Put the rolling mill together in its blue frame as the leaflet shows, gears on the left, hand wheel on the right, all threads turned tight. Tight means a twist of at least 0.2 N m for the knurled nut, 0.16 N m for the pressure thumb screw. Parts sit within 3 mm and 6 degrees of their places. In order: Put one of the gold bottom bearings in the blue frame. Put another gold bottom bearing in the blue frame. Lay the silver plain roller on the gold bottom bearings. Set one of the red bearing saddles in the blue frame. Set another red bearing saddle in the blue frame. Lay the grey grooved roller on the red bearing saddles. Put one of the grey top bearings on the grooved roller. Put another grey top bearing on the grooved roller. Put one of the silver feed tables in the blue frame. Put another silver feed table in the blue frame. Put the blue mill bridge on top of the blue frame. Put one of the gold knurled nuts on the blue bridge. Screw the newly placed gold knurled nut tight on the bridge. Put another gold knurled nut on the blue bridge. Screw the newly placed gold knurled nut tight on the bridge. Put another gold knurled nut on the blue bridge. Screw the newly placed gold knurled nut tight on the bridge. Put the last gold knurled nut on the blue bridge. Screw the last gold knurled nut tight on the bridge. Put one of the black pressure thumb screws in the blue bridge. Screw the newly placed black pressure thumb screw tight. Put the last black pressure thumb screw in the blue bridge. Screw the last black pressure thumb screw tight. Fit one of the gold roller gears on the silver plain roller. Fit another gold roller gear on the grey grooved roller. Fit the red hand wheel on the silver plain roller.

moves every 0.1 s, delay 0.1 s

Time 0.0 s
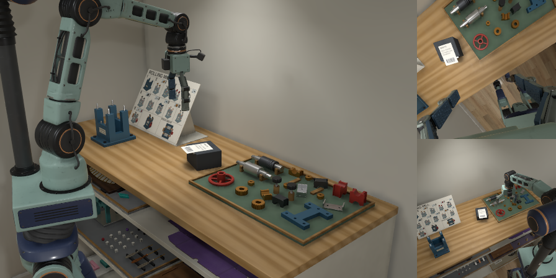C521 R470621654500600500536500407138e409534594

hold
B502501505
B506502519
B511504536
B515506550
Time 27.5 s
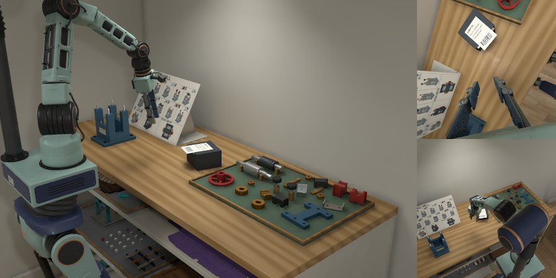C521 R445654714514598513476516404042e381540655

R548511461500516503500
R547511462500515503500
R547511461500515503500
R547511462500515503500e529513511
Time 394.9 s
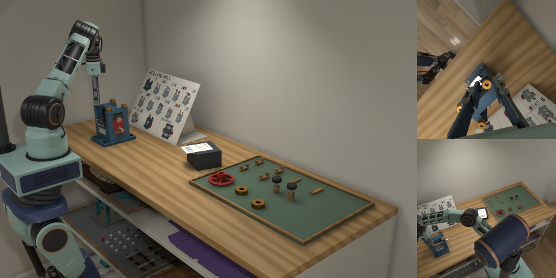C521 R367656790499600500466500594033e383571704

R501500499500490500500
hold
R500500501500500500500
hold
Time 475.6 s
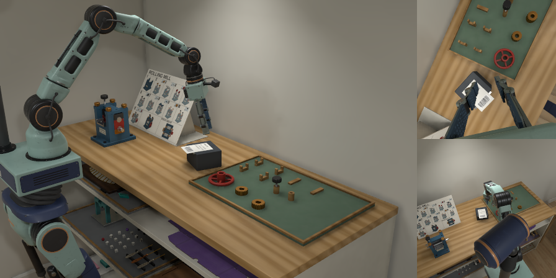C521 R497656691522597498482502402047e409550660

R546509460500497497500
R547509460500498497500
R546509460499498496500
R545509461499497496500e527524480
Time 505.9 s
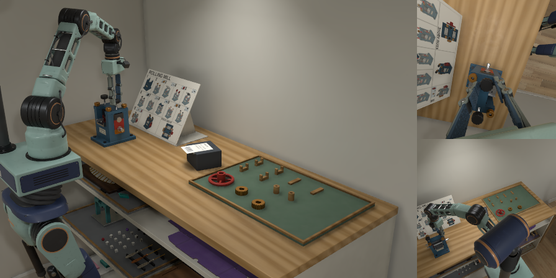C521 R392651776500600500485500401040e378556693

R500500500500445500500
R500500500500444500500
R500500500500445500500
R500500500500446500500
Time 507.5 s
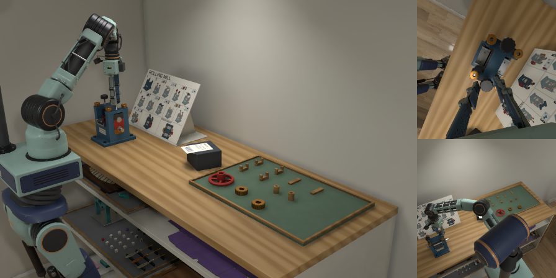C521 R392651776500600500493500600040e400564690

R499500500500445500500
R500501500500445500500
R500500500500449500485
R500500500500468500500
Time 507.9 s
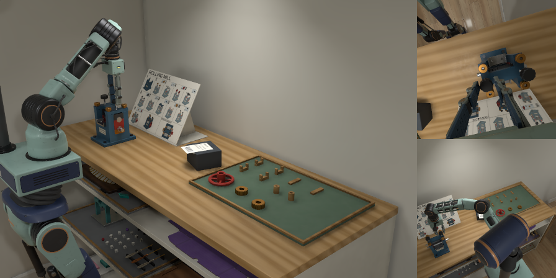C521 R392651776500600500422500563038e405568690

R500500500
hold
hold
R499500500501500500492
hold
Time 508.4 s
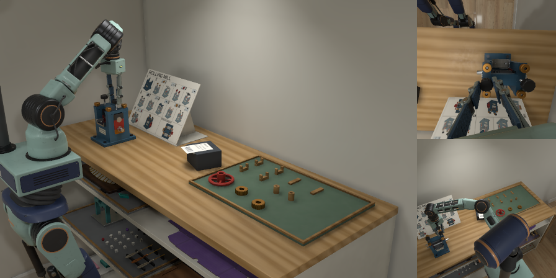C521 R392651775500600500417500556032e406568690

hold
R500500501500523501500
R500501501500547501500
R499501501500554500500
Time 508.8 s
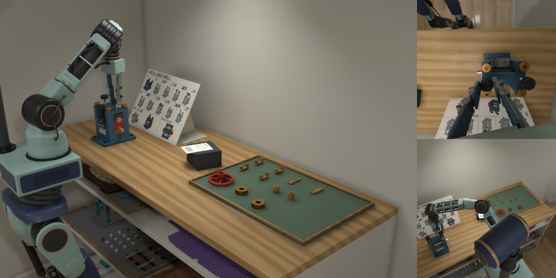C521 R392651775500600500433500574032e404566690

R500501500500555500500e490492500
R500501500500555500500
R500501500499555500500
R500501500499555500500
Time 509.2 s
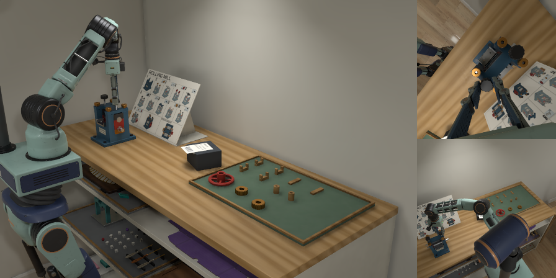C521 R392651776500600501500499600032e400564690

R500501500500555500500
R500501500499556500500
R500501500499555500500
R500501499499555500500e489495501
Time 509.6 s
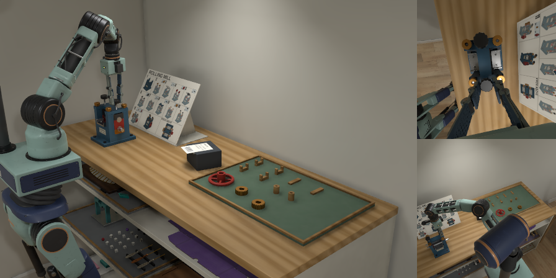C521 R392651776500600501574500567032e394560690

R500501499500556500500
R500501499499556500500
R500501499499555500500
R500501499499555500500
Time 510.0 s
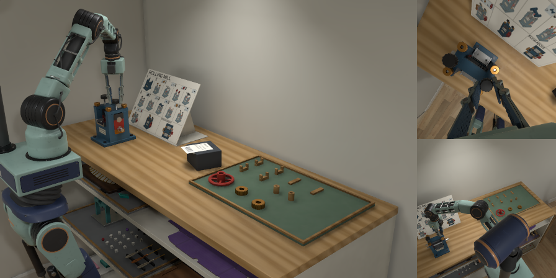C521 R392651776500600501598500479032e387557691

R500501499500555500500
R500501499500555500500
R500501499499555500500e491499502
R500501499499555500500
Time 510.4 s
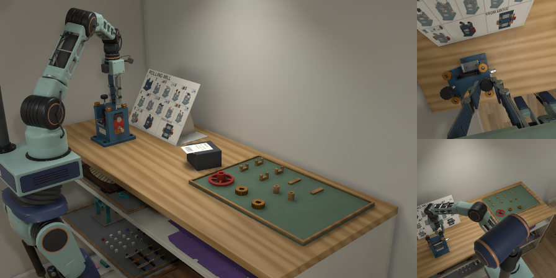C521 R392651776500600501549501413032e382556692

R500501499500555500500
R499501499500554500500
R500501500499555500500
R500501500499555500500
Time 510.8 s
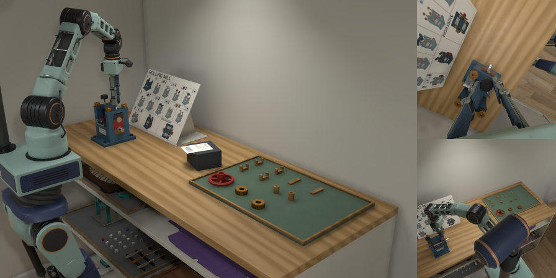C521 R392651776500600501469501405032e377556693

R500501500500554499500
R500501500500556499500
R500501500500551500510
R500500500500532500509
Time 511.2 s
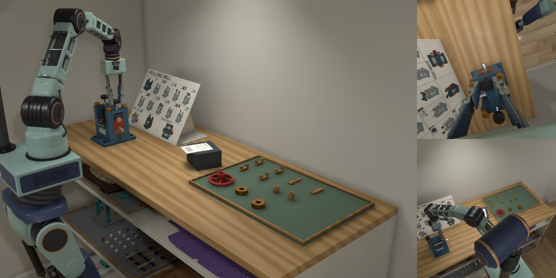C521 R392651776500600501409500460032e371555694

hold
hold
R500500500500496499500
R500500500500477500500
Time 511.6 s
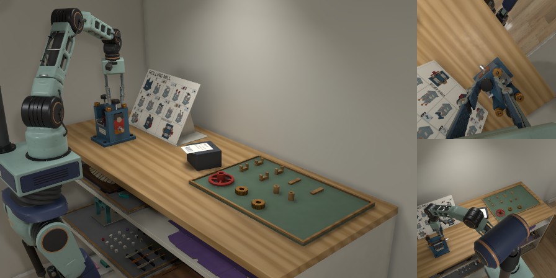C521 R392651776500600501403500476041e371555694

R500500500500456500500
R501500500500446500500
R500500500500445500500
R500500500500445500500e515501497
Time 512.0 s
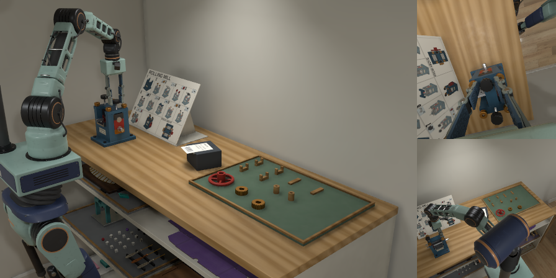C521 R392651776500600501437500422041e375555693

R500500500500445500500
R500500500500445500500
R499500500500445500500
R500501500500445500500
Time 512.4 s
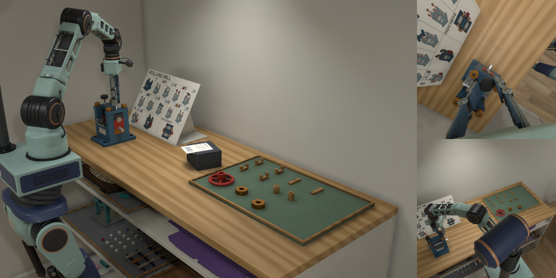C521 R392651776500600501516501401041e381556692

R500501500500445500500
R500500500500445500500
R500500500500445500500
R500500500500444500500
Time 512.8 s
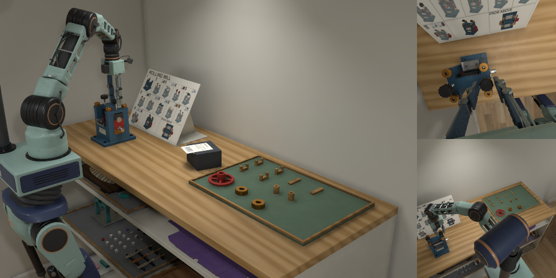C521 R392651776500600501584500446041e386557691

R500500500499446500500e515506499
R500500500499445500500
R500500501500445500500
R500500500500445500500
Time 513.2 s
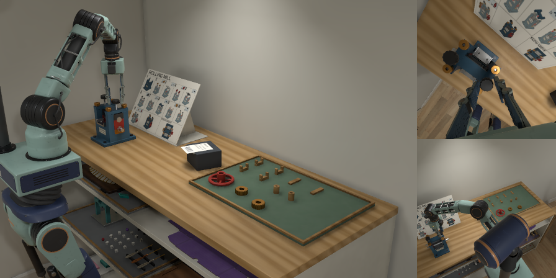C521 R392651776500600500596500527041e392559691

R499500500500445500500
R500500500500445500500
R500500500500445500500
R500500500500446500500
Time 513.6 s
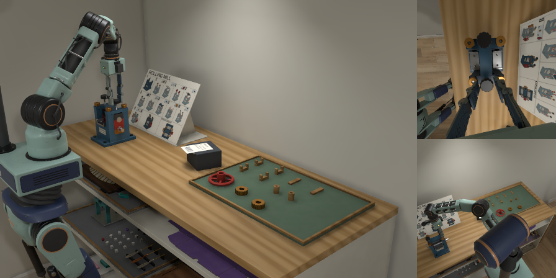C521 R392651776500600500544500590041e397562690

R500500500500445500500e516510499
R500501500500445501500
R500501500500445500500
R500500501500446500500
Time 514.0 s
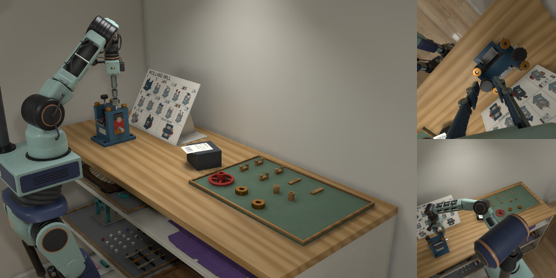C521 R392651775500600500472500596041e402565690

R499500500500450500484
R500500500500468500500
R500500500500489500500
hold
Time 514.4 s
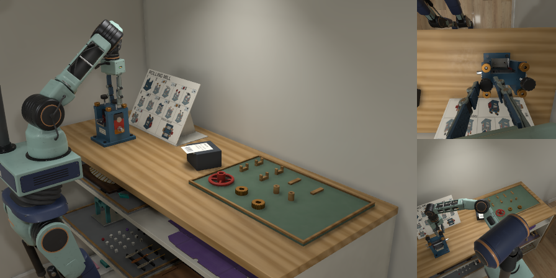C521 R392651775500600500417500556033e406569690

hold
hold
R499500500501500500493
hold
hold
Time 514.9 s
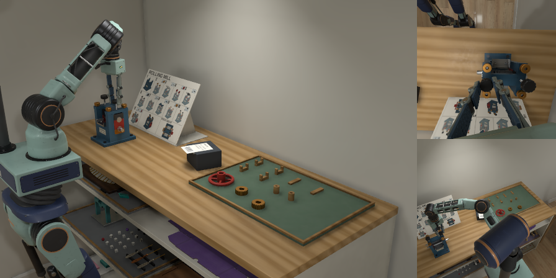C521 R392651775501600500417500556032e406568690

R499500501500500501500
hold
hold
R499500500500524500500
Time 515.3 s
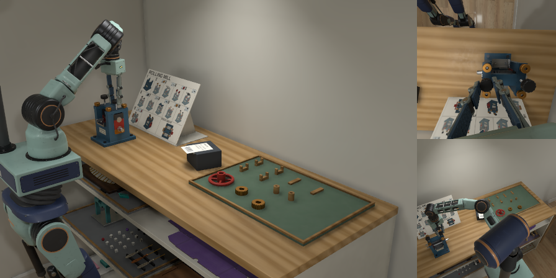C521 R392651775500600500417500556032e406568690

R500500500500547501500
R500500500500554501500
R500500500500554500500e490493500
R500500500500554499500
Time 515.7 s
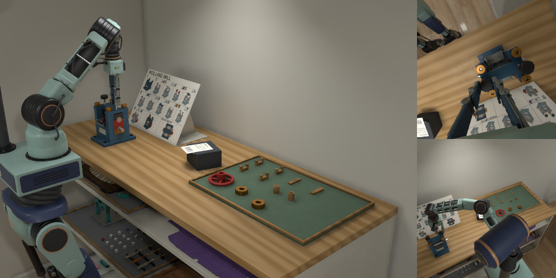C521 R392651776499600500469499595032e402565690

R500500500500554500500
R500500500500555500500
R500500500499556500500
R500500500499555500500
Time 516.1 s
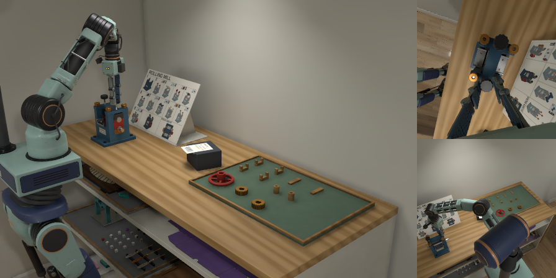C521 R392651776500600501549499587032e396561690

R500500499499555500500
R500500499499555500500
R500500499499554500500
R500500499499555500500e491497502
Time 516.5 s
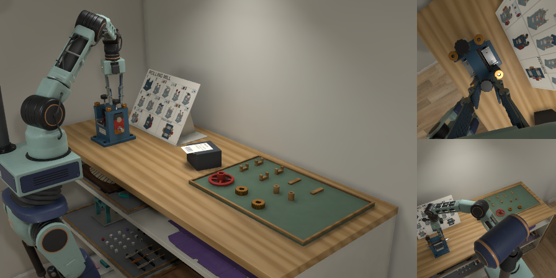C521 R392651776500600501598500522032e390559691

R500500499500555500500
R500500499500555500500
R500500499499555500500
R500500499499554500500
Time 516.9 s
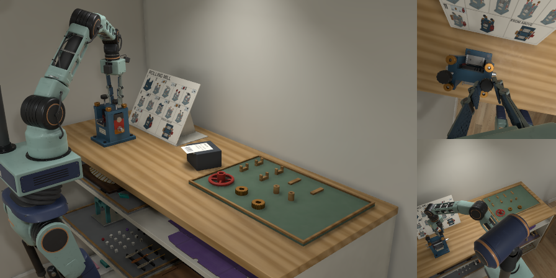C521 R392651776500600501587500450032e386557691

R500500499500554500500
R500500499500555500500
R500500499500555500500
R500500500500500500500
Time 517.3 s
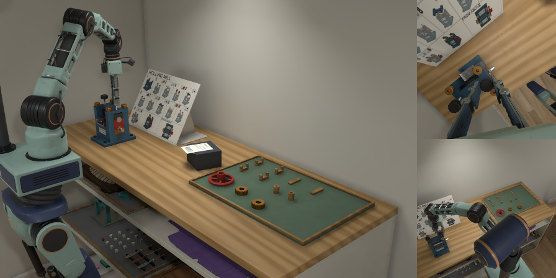C521 R392651776499600501523501403033e381556692

hold
hold
hold
hold
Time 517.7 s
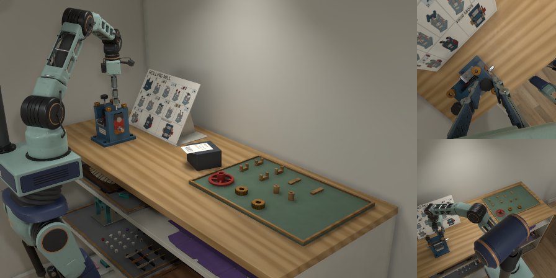C521 R392651776499600501522501403032e380556692

R501500500500502500500
R501500500500518500500
R501500500500535500500
R500500500500542500500
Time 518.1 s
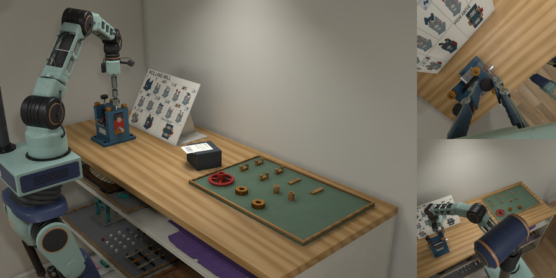C521 R392651776499600501504501400033e379556693

R500500500500543500500
R500500500500544500500
R500500500500540500500
R500500500500525500500
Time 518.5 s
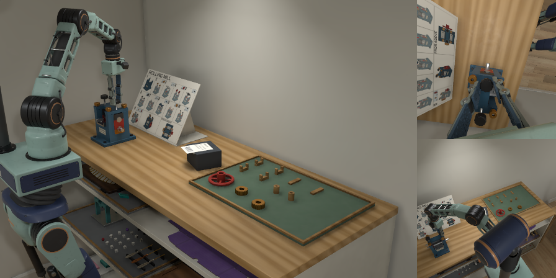C521 R392651776499600501444500417033e375555693

R500500500500509500500
R500500500
hold
R500500500500501500512
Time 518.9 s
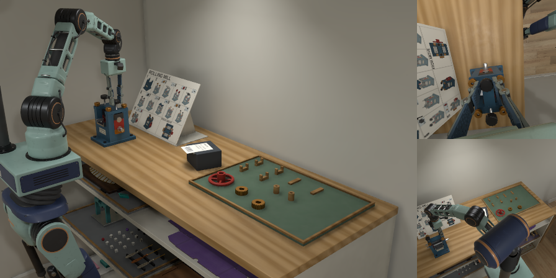C521 R392651776499600501432500426032e374556694

hold
hold
hold
R500498500
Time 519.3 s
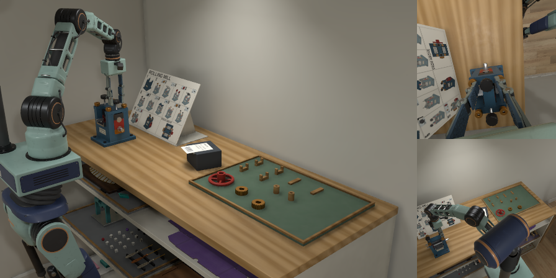C521 R392651776499600501432500427044e374555694

R500492500500499500500
R502483499
R507468492501501499500
R514461482502504499500
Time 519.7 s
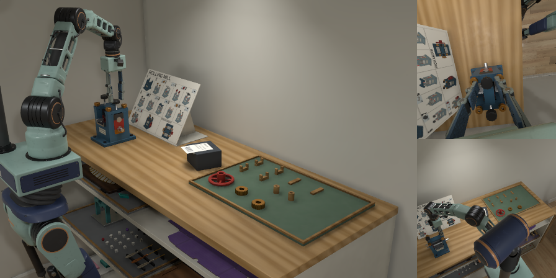C521 R393644774500600501432501427044e374553690

R524473468505507498500
R534491456507509497503
R537505450508510497500
R537512450508510497500
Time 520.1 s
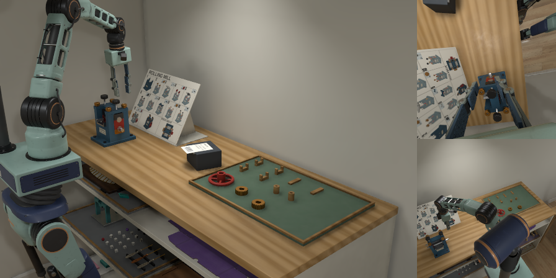C521 R406638757505599512423511437047e373540672

R537514451508510497500
R537514451508511497500
R538515450508511498500
R537515451508510498500
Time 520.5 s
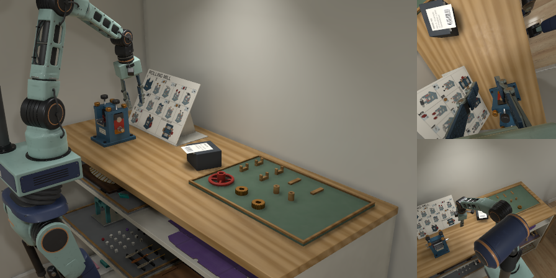C521 R423644735511597524415521452047e372534656

R537514451508510498503
R538514450508510499500
R538514450508510499500
R537515451509510499500
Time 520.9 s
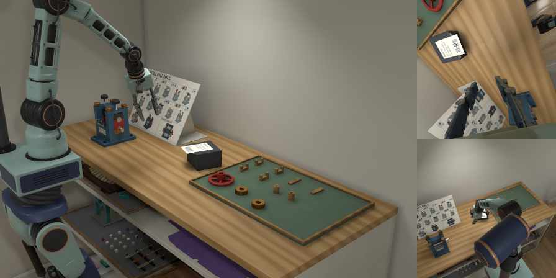C521 R440651714517592534409528469050e373533647

R536515451509509500500
R537515450509509500500
R537515450509509500500
R537515451510509500503
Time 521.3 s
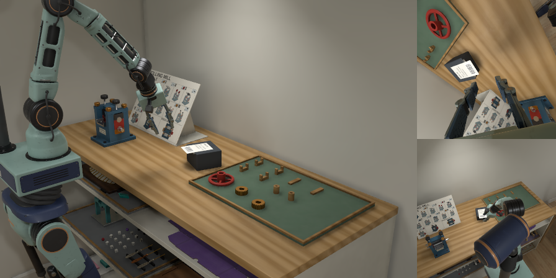C521 R456657692523587545406531487050e382534643

R536515452510509500500
R538515451510509500500
R538515452510509501500
R537515452510508501500
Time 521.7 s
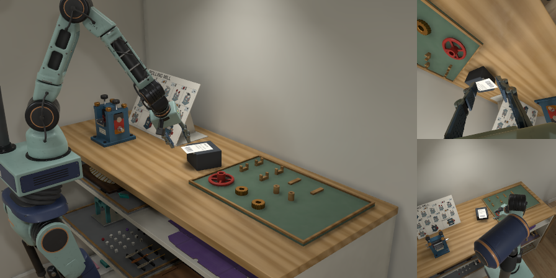C521 R471663673528580554405531502053e394538640

R537515451510508501500
R537515450511508502503
R537514452511508502500
R537514451511508502504
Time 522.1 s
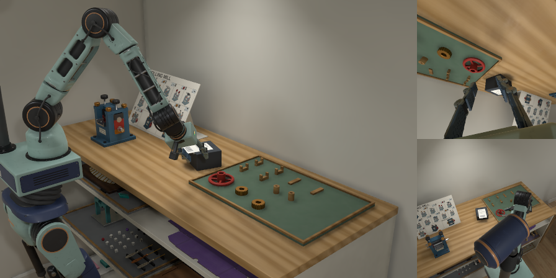C521 R489670649532570564405525520056e418552628

R537515450511508502500
R537515451511508502500
R538515451512508502500
R537515452512507502500
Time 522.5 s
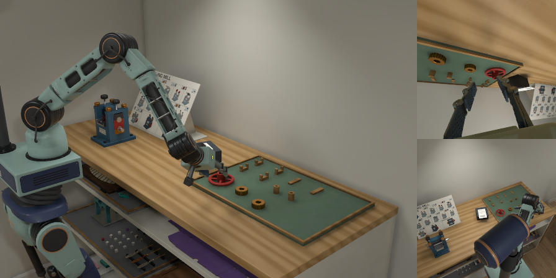C521 R506676626537560571407516534058e432571612

R537515452511507503500
R537514453511507503503
R532512460510506502500
R527510467508505501500
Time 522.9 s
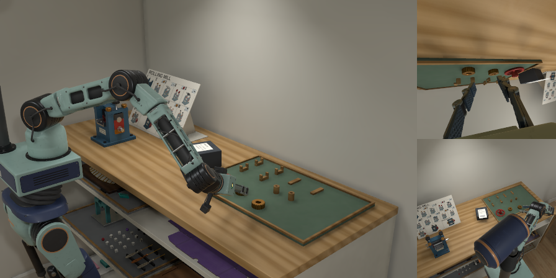C521 R519682608539551577410506542061e437590599

R520507476506504501500
R514505484504503501500
R509502491503502500500
R505501495
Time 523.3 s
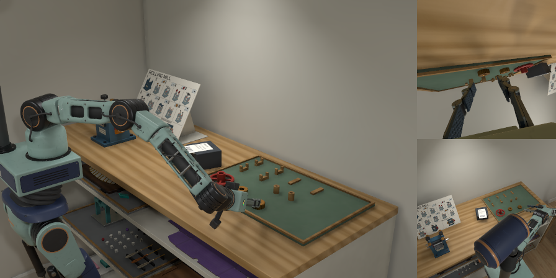C521 R527685598541545580411500546061e438611589

R503501498
hold
hold
hold
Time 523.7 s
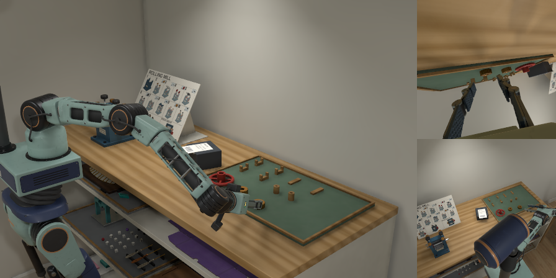C521 R528685597542544579411500546061e438612589

hold
R504503507500501500500
R508508514
R512513523
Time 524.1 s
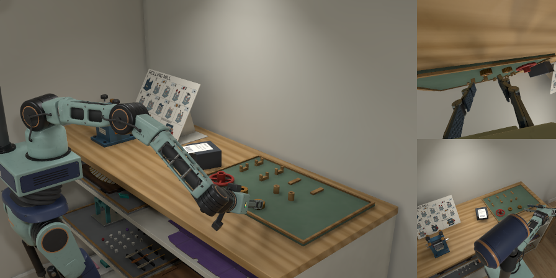C521 R529686599542544579412500547061e438612589

R515516528
R515516528
R513513524500501499500
R509510518
